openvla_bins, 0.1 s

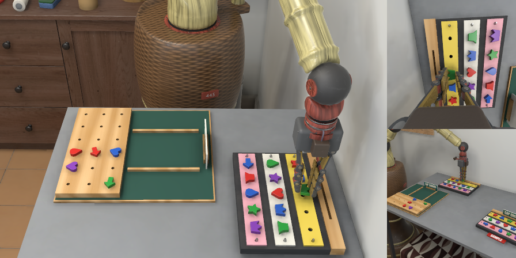R 256 126 1117, -1 77 64, -100 -2 0, 20. Base. Camera 871, 1 -77 -64

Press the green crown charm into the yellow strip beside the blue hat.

128 129 129 128 128 128 27 128 128 128
